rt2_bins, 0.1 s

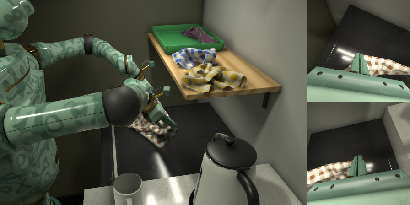R 578 4 140, 67 1 -74, 2 -100 0, 2. L 558 216 142, 57 7 -82, 13 -99 1, 2. Base. Camera 348 -768 679, 18 86 -48, 98 -21 -1

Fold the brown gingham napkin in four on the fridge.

0 121 125 138 128 127 126 245 122 125 138 129 125 126 255 128 128 128
